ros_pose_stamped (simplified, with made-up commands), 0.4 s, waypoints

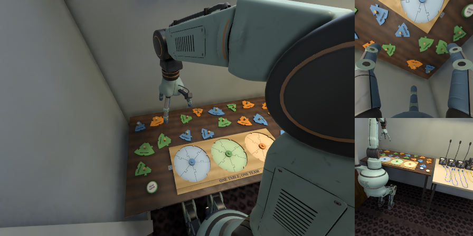R 433 131 1032, 0 0 -100, 0 100 0, 142, tips 0 -82 147, 71 41 147, -71 41 147. Base. Head -13 50. Camera 57 193 1403, 63 -14 -76, -22 -98 0
pose: {position: {x: 0.4335, y: 0.1315, z: 1.0323}, orientation: {x: 0.000, y: -1.000, z: 0.000, w: 0.000}}
gripper: {position: 0.1421}
thumb: {thumb_x: 0.0000, thumb_y: -0.0818, thumb_z: 0.1467}
index: {index_x: 0.0707, index_y: 0.0408, index_z: 0.1467}
middle: {middle_x: -0.0707, middle_y: 0.0408, middle_z: 0.1467}
base: {forward: 0.0000, left: 0.0000, turn_left: 0.000}
head: {pan: -0.222, tilt: 0.865}

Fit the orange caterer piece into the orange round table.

pose: {position: {x: 0.4336, y: 0.1315, z: 1.0005}, orientation: {x: 0.000, y: -1.000, z: 0.000, w: 0.000}}
